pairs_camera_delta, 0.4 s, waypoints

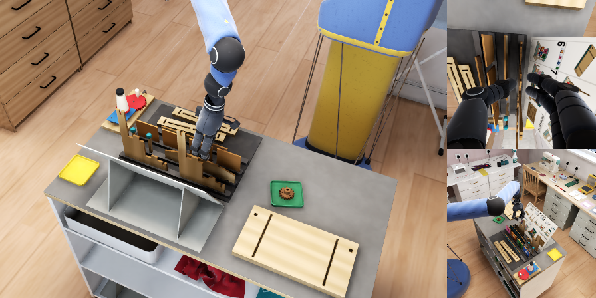R -57 -2 1398, -16 66 73, -40 64 -66, 19, tips 0 -21 176, 15 20 178, -15 20 178. Base. Camera 2095, 3 -67 -74

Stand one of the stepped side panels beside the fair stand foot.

position x=-31 y=+11 z=+30 thumb thumb_x=+0 thumb_y=+0 thumb_z=+0 index index_x=+0 index_y=+0 index_z=+0 middle middle_x=+0 middle_y=+0 middle_z=+0 | base forward=+0 left=+0 turn_left=+0.0
